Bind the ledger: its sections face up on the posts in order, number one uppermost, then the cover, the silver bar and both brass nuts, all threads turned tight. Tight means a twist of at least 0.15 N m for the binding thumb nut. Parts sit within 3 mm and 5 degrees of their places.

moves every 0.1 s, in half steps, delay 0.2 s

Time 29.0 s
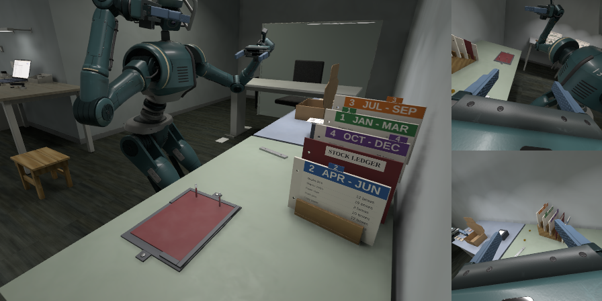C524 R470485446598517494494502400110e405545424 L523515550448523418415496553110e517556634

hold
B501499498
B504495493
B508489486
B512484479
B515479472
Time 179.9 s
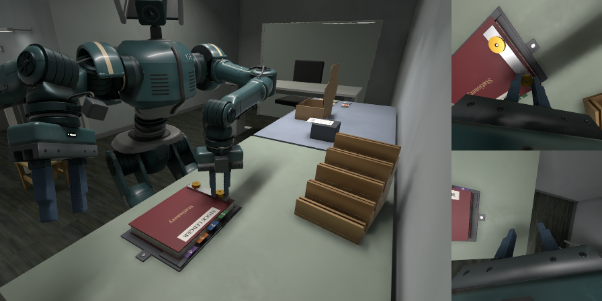C524 R439561325514590458483461410046e362529372 L496593390501600500597499523023e528529457

L500500500498388499500
L500500500498390499500
L500500500498390499500
L500500500498388499500e499514502
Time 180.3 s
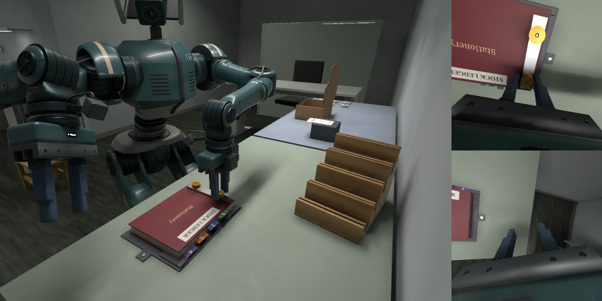C524 R439561325514590458483461410046e362529372 L496593390501600500539499592032e528530457

L500500500498388501500
L500500500498388501500
L500500500498390499500
L500500500498390499500
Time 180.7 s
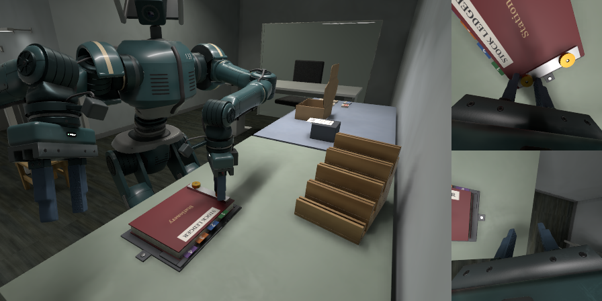C524 R439561325514590458483461410046e362529372 L496593390501600500468500595032e528532457

L500500500498388499500
L500500500498388501500
L500500500498388501500
L500500500498388499500
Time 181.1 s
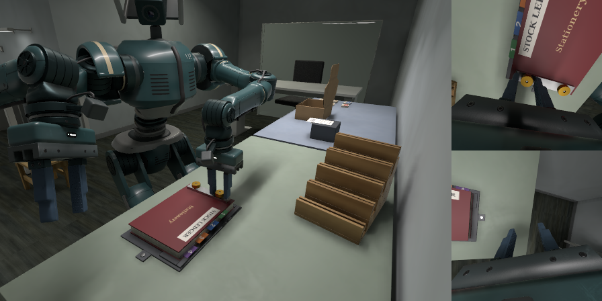C524 R439561325514590458483461410046e362529372 L496593390502600500408501540032e528533457

L500500500498388499500
L500500500498390499497
L500500500499390502500
L500500500499396502500
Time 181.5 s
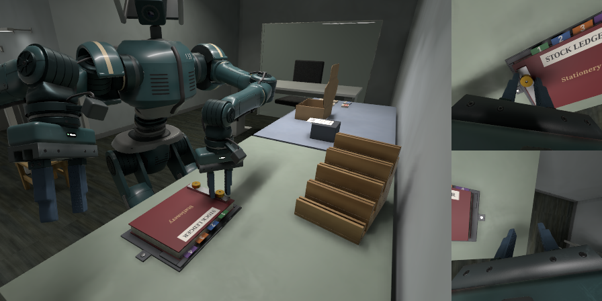C524 R439561325514590458483461410046e362529372 L496593390502600500414501449030e528534457

L500500500500434500500
L500500500
hold
hold
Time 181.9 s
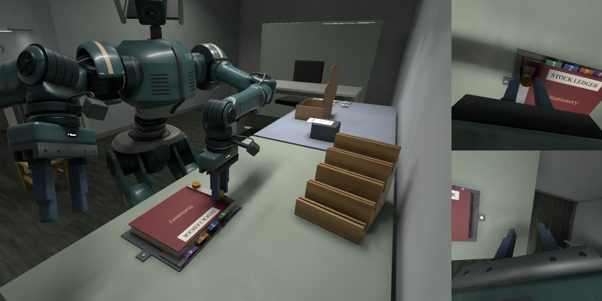C524 R439561325514590458483461410046e362529372 L496593390501600501449501414029e528535457

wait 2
L500500500500546500471
L500500500500592500500
L500500500500610500500
L500500500502612499500
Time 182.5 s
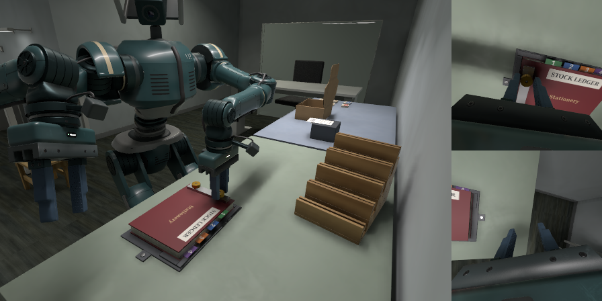C524 R439561325514590458483461410046e362529372 L496593390501600501438501422024e528535457

L500500500502612499500
L500500500502608501500
L500500500502598501500
L500500500502584501500
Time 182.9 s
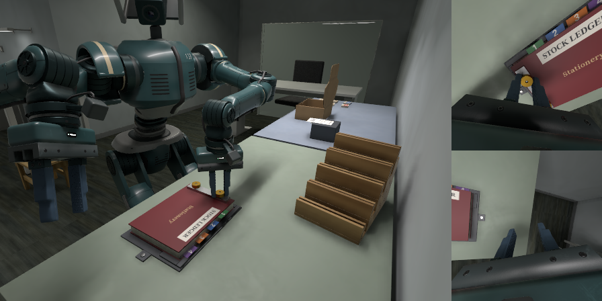C524 R439561325514590458483461410046e362529372 L496593391501600501400501493023e528533457

L500500500500570500500
L500500500500558500500
L500500500502548501500
L500500500502540501500
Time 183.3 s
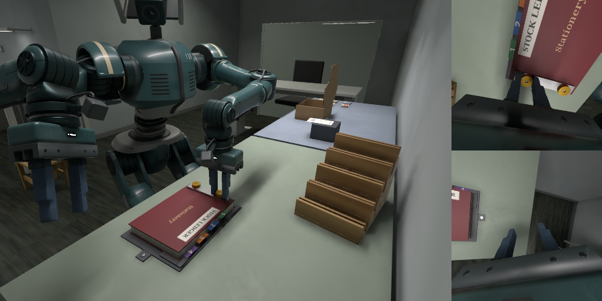C524 R439561325514590458483461410046e362529372 L496593391501600500419501559023e528532457

L500500500500536500500
L500500500500536500500
L500500500500538500500
L500500500502538501500
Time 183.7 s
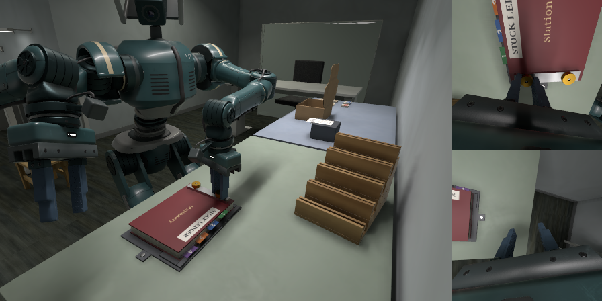C524 R439561325514590458483461410046e362529372 L496593391501600500441501581023e528531457

L500500500502536501500
L500500500500536500500
L500500500500536500500
L500500500502536499500
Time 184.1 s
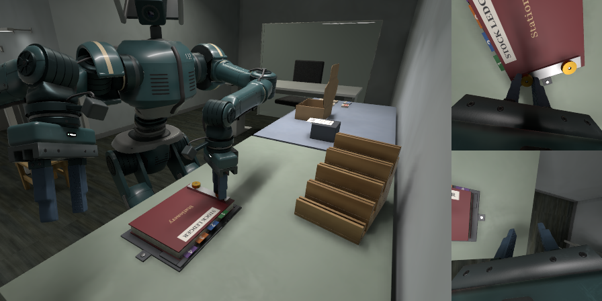C524 R439561325514590458483461410046e362529372 L496593391501600500462500593023e528531457

L500500500502538499500
L500500500500538500500
L500500500500536500500
L500500500502536501500
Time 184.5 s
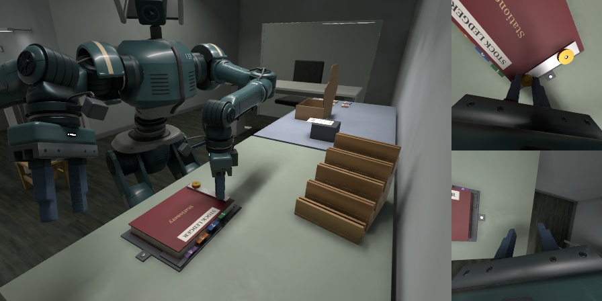C524 R439561325514590458483461410046e362529372 L496593391502600500490500599022e528531457

L500500500502538501500
L500500500502538501500
L500500500500536500500
L500500500500538500500
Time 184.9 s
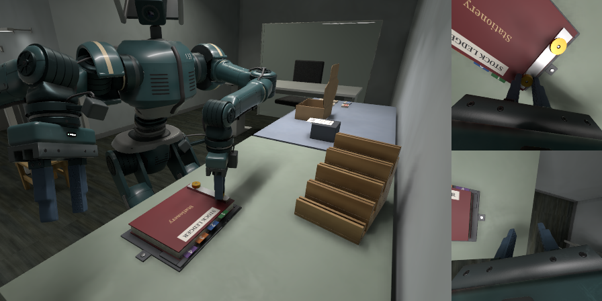C524 R439561325514590458483461410046e362529372 L496593391501600500517500598022e528530457

L500500500502538499500
L500500500502538499500
L500500500500538500500
L500500500500538500500
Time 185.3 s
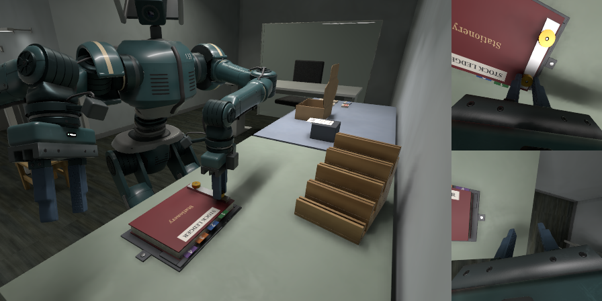C524 R439561325514590458483461410046e362529372 L496593390501600500543499590023e528530457

L500500500500528500500
L500500500502518501500
L500500500500514500500
L500500500500514500500
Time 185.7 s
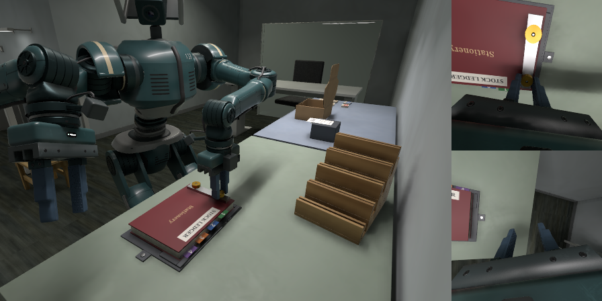C524 R439561325514590458483461410046e362529372 L496593390501600500564499577023e528530457

L500500500500514500500
L500500500500514500500
L500500500500522500500
L500500500502532499500
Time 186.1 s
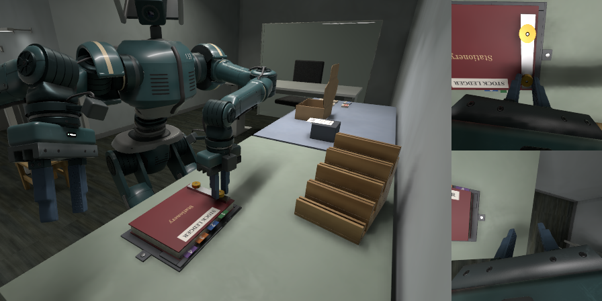C524 R439561325514590458483461410046e362529372 L496593390501600500572499569022e528530457

L500500500502536499500
L500500500500538500500
L500500500500538500500
L500500500502538501500
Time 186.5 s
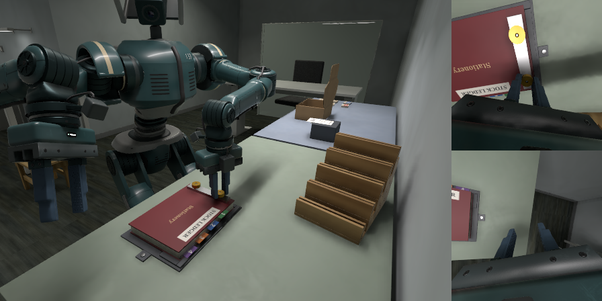C524 R439561325514590458483461410046e362529372 L496593390501600501585498553022e528530457

L500500500500498500500
hold
hold
hold
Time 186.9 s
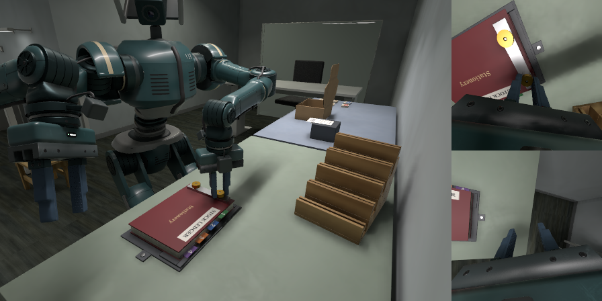C524 R439561325514590458483461410046e362529372 L496593390501600500592499538021e528529457

hold
L500500500500518500500
L500500500500534500500
L500500500500528500500
L500500500500514500500
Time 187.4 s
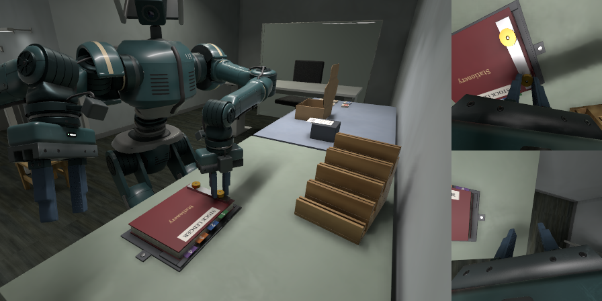C524 R439561325514590458483461410046e362529372 L496593390501600500593499537021e528529457

hold
hold
L500500500501504498512
hold
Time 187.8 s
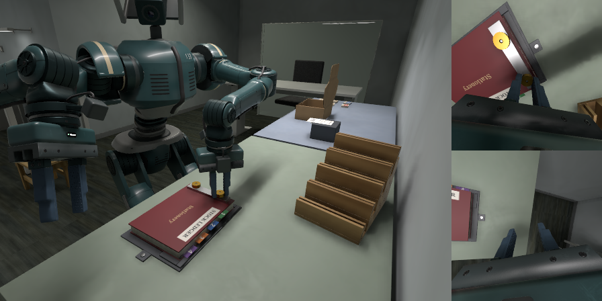C524 R439561325514590458483461410046e362529372 L496593390501600500596499526021e528529457

hold
hold
L500498500500500500511
L500490500
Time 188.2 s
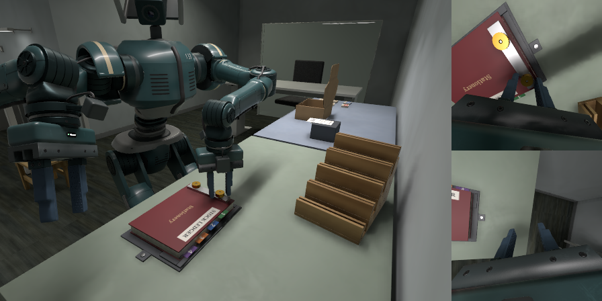C524 R439561325514590458483461410046e362529372 L496593390502600500597499525033e528529457

L499480502500500500504
L499462504
L498446508
L495436517498500501500
